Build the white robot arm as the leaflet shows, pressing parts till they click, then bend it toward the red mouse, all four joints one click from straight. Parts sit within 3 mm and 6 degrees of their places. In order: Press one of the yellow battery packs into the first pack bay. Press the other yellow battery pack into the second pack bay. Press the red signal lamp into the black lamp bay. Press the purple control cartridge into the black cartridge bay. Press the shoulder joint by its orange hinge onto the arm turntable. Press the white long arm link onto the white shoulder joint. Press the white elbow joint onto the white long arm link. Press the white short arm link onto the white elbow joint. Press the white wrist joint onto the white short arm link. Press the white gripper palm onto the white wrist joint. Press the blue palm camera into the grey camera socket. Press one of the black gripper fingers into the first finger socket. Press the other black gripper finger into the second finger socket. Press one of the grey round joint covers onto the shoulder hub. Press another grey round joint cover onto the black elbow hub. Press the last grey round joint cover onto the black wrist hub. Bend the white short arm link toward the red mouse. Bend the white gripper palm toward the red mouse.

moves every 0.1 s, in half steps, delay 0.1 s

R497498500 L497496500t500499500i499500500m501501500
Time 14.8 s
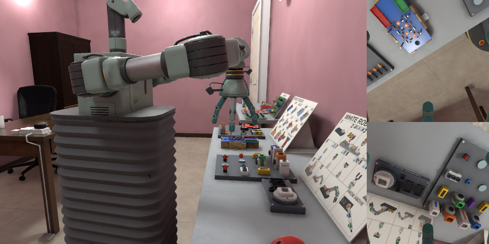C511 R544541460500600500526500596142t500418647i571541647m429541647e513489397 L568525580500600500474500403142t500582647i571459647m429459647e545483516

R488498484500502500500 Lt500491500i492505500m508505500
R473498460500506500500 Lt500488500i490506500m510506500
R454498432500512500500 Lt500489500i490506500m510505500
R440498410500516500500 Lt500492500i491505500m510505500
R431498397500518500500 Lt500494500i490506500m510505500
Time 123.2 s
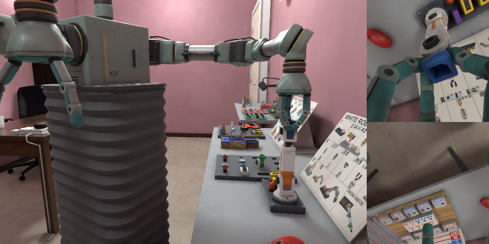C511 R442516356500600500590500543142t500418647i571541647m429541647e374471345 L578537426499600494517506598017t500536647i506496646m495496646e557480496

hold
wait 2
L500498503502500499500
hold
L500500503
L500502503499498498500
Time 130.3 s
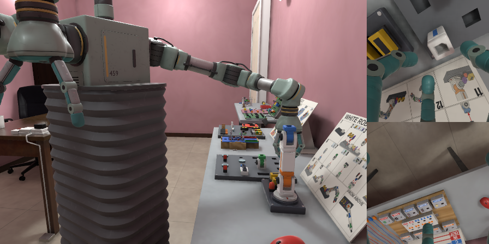C511 R442516356500600500590500543142t500418647i571541647m429541647e374471345 L598577476499600500517500599049t500552646i520488647m480489646e556502530

L498500501
hold
hold
L498518501
L498538501
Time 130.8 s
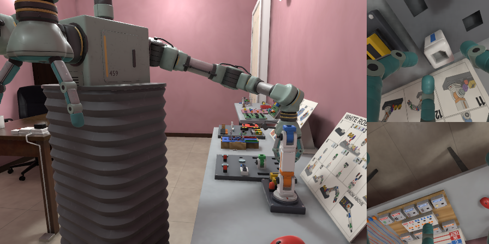C511 R442516356500600500590500543142t500418647i571541647m429541647e374471345 L598580477500600500517500599049t500552646i520488647m480489646e555504530

L497550502
L498542501
L498524501
L498508501
hold
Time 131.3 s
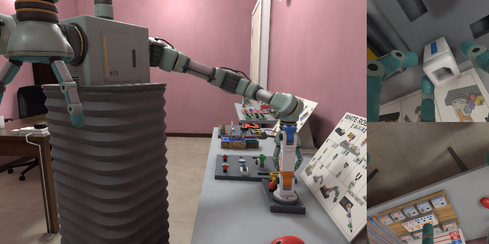C511 R442516356500600500590500543142t500418647i571541647m429541647e374471345 L598589477500600500517500599049t500552646i520488647m480489646e554508527

hold
hold
Lt500495500i497502500m503502500
Li496503500m504502500
Lt500494500i496503500m504502500
Lt500495500i496503500m504502500
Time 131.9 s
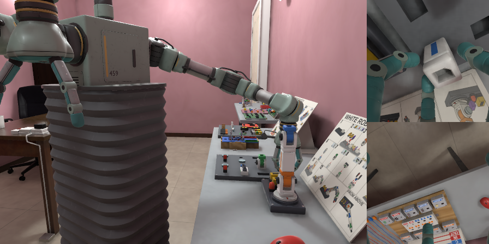C511 R442516356500600500590500543142t500418647i571541647m429541647e374471345 L598589477500600500517500599042t500548646i517490647m483490647e554509527

Lt500495500i496502500m504502500
Lt500495500i495502500m504502500
Lt500495500i495502500m504502500
Lt500496500i495503500m504502500
Lt500496500i495503500m504503500
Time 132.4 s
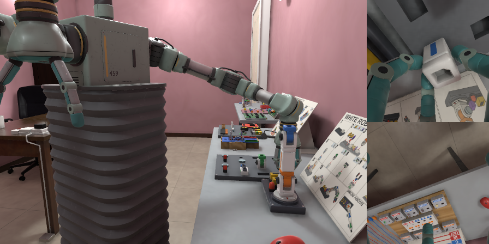C511 R442516356500600500590500543142t500418647i571541647m429541647e374471345 L598589477500600500517500599029t500540646i511493647m488493647e554509527

L498496501t500501501i499501500m505503500
L498484501t500501500
L498468501t500498500i497502499m502501499
L498450501t500491498i490506494m508505494
L498436501t500484496i483510489m515509489
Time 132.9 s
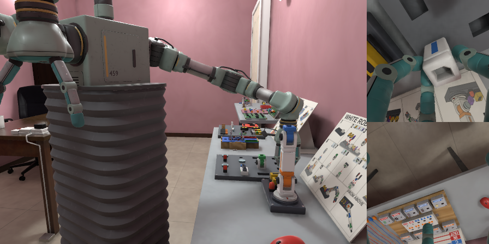C511 R442516356500600500590500543142t500418647i571541647m429541647e374471345 L598586477500600500517500599024t500541647i508495647m492495647e554507528

L495418494t500481495i481512486m518512486e515454506
L490402480t500482495m517511487
L483392463
L476390448
L472392436i483511488
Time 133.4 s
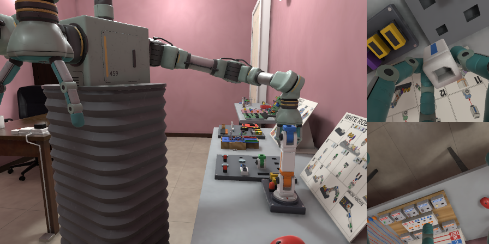C511 R442516356500600500590500543142t500418647i571541647m429541647e374471345 L596565472500600500517500599019t500539646i505496645m494496645e557497531

L471396427
L469400421
L466404418
L465408416
L465410416
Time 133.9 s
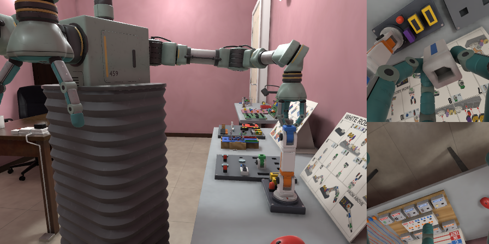C511 R442516356500600500590500543142t500418647i571541647m429541647e374471345 L589542454500600500517500599019t500539646i505496645m494496645e560484520

L464410415
L464412415
L464420412500502500500
L465436416
L472474436t500482495i484512488
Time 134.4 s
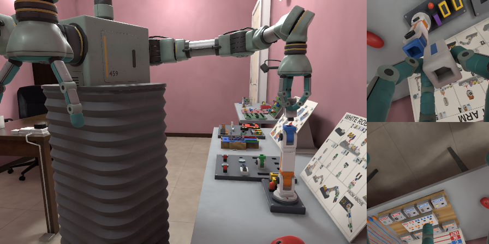C511 R442516356500600500590500543142t500418647i571541647m429541647e374471345 L581523433500600500517500598019t500539646i505496645m494496645e558471501

L483506460500500500500
L494518485
hold
L498500504
hold
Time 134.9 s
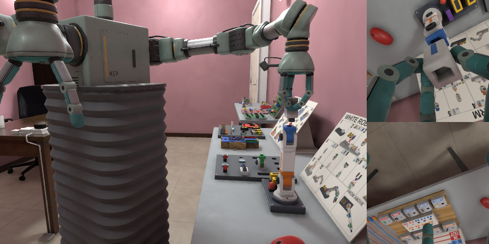C511 R442516356500600500590500543142t500418647i571541647m429541647e374471345 L578523425500600500517500598019t500539646i505496645m494496645e556470492

hold
hold
L500504503505498506500
L502510503510498510500
L502512503509498508500
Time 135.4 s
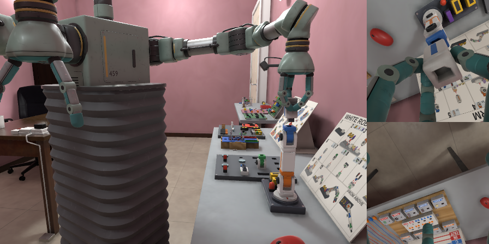C511 R442516356500600500590500543142t500418647i571541647m429541647e374471345 L578523425499600501517499599019t500539646i505496645m494496645e556470491

L501510504i485512489
L499508506501500502500
L499506506
L498504504
L500504503
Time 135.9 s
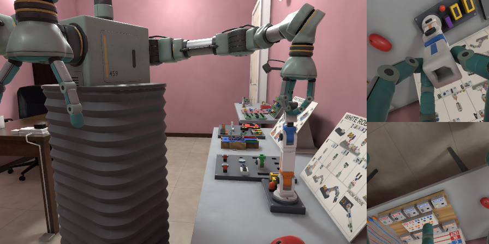C511 R442516356500600500590500543142t500418647i571541647m429541647e374471345 L579526425494600505517496599019t500539646i505496646m494496645e554471488

L500506503
L500506503
L498508504
L498508504
L498508504
